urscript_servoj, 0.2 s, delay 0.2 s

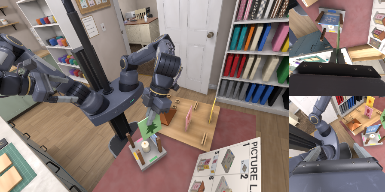R joints -9 -15 -24 102 20 104 97, 256 -240 402, -10 74 -66, 94 -15 -31, 110. L joints -2 63 60 55 -41 82 -54, 546 -94 269, -11 -47 -87, 98 -22 -1, 3. Torso joints 579. Base. Camera 815 -277 663, -63 45 -63, 69 70 -18
servoj([-0.1543, -0.2601, -0.4276, 1.7877, 0.3485, 1.8080, 1.6857]) # right
rq_move(0) # right
servoj([-0.0419, 1.1068, 1.0552, 0.9595, -0.7148, 1.4335, -0.9509]) # left
rq_move(247) # left
set_torso([0.579])
set_base([0.000, 0.000, 0.0000])

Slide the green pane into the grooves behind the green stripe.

servoj([-0.1286, 1.1679, 1.0223, 0.8924, -0.7312, 1.4046, -0.9482]) # left
rq_move(254) # left
set_base([0.000, 0.000, 0.0001])
